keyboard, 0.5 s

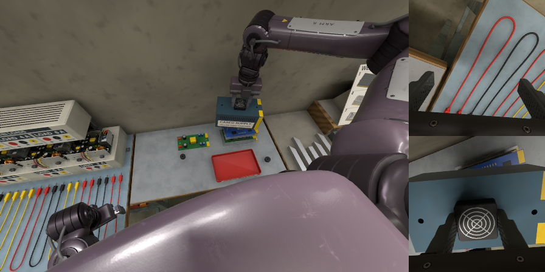R 153 470 456, 0 100 0, 100 0 -8, 50. L -356 614 23, -18 98 3, -83 -14 -55, 110. Base. Camera 747, 0 85 53, 100 0 0

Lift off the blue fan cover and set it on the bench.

R> a107 f25 s27 e20 x11 L> a1
